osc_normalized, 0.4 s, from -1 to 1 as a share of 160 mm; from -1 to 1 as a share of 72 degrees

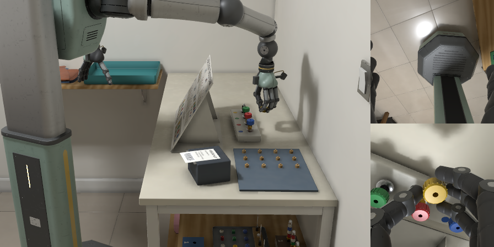R 514 -594 101, -1 0 -100, -57 -82 0, 25, tips 0 -19 144, 23 12 145, 0 23 147, -23 11 144. L 454 170 137, 0 0 -100, 0 -100 0, 126, tips 0 76 145, 23 -74 147, 0 -74 147, -23 -74 147. Base. Camera -1171 -1075 721, 83 41 -37, 44 -90 -1

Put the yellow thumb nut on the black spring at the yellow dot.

[0.404, 0.386, 0.027, -0.002, 0.001, 0.158, 0.84, 0.000, 0.000, 0.000, 0.000, 0.000, 0.000, 0.000, 0.000, 0.000, 0.000, 0.000, 0.000, 0.001, 0.002, -0.001, 0.000, 0.000, 0.000, -1.00, 0.000, 0.000, 0.000, 0.000, 0.000, 0.000, 0.000, 0.000, 0.000, 0.000, 0.000, 0.000, 0.000, 0.000, 0.000]
